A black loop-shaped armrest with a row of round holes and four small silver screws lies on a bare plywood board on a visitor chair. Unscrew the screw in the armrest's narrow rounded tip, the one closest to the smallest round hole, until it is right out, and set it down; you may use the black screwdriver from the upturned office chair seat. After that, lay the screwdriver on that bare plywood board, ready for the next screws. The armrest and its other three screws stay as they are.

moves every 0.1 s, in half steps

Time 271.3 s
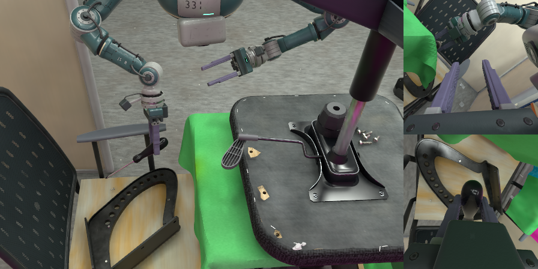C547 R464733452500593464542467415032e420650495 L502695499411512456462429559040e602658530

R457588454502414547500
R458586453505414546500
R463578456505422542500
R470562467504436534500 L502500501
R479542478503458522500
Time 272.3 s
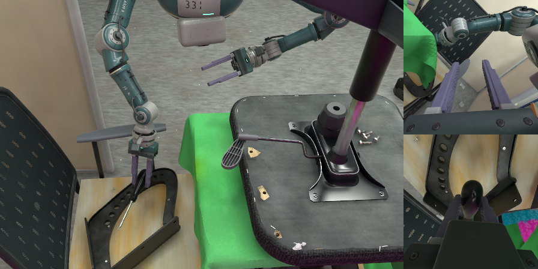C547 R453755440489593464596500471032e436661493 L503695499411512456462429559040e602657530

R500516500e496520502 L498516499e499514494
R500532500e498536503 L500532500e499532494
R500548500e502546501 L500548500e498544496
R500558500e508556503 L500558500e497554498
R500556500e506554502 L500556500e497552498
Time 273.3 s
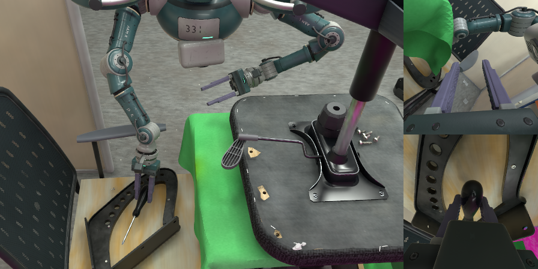C547 R453777440489593464596500471032e437682494 L502717499411512456462429559040e602677529

Le502514504
hold
hold
R500502500
hold
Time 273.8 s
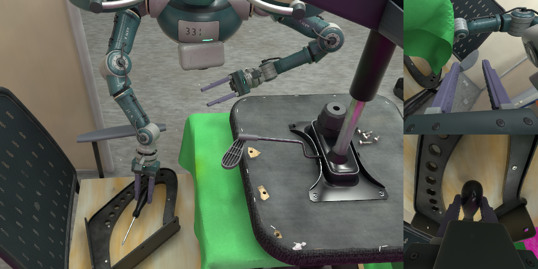C547 R453777440489593464596500471032e436683494 L502717499411512456462429559040e602679530

R500502500
R500512500
R500526500
R500540500
R501546498500498500500
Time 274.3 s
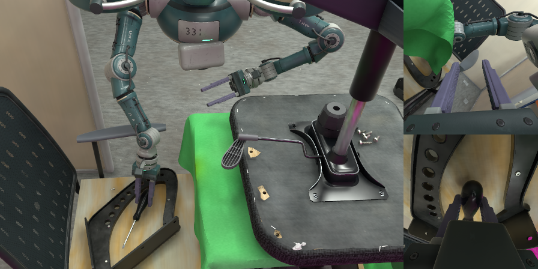C547 R453783440489593464596500471032e439687495 L502717499411512456462429559040e602679530

R500540500
R500528500
R500516500
R500512500
hold
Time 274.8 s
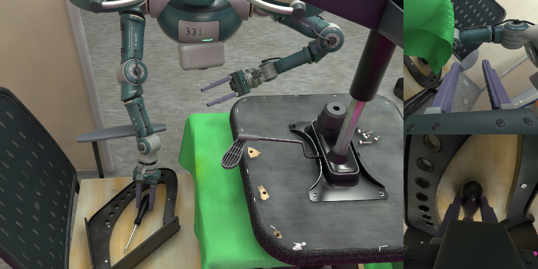C547 R453789440490593464596500472032e446694499 L502717499411512456462429559040e602679530

hold
hold
R500500500500500500514
hold
hold
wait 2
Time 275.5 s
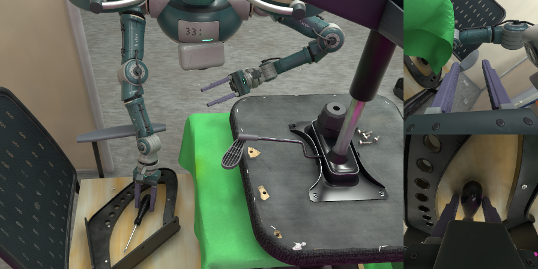C547 R453789440489593464596500472046e447694499 L502717499411512456462429559040e602679530

hold
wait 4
R500498500
R500486500
R500474500
R498456503
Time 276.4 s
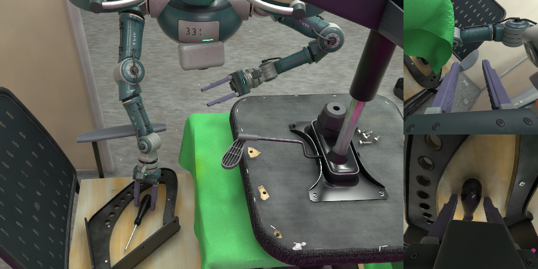C547 R453786440489593464596500472046e443691497 L503717499411512456462429559040e602679530

R495440504
R490418500e433436481
R486402499e430432489
R487406497
R488426499
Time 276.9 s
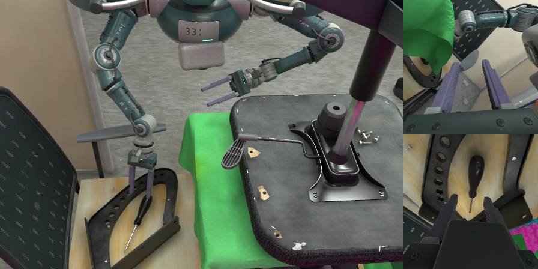C547 R451766440489592463596500472046e428676493 L502717499411512456462429559040e602679530

R494460501
R499486502 L501500498
R500498500
hold
hold
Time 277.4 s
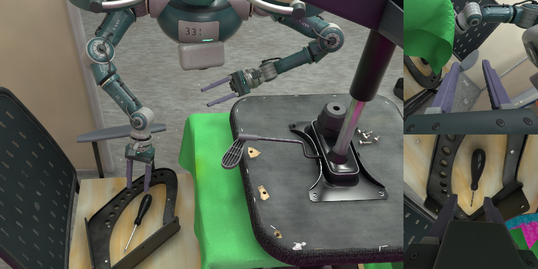C547 R450761440489593464596500472046e425672493 L502717499411512456462429559040e602679529

hold
hold
hold
hold
hold
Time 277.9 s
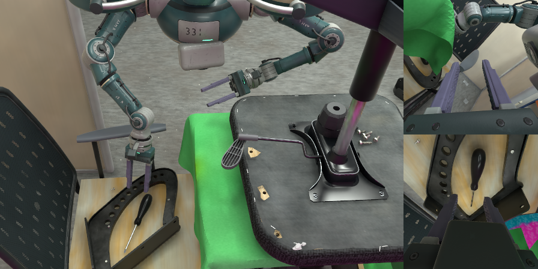C547 R450761440489593464596500472046e425672493 L502717499411512456462429559040e602679529

hold
hold
hold
hold
hold
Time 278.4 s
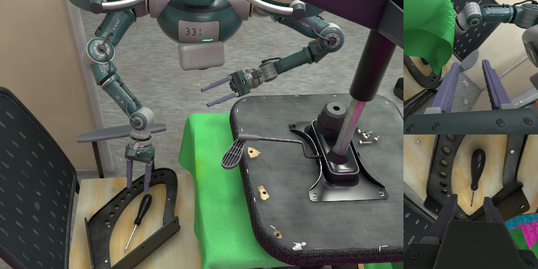C547 R450761440489593464596500472046e425672493 L502717499411512456462429559040e602679529

done
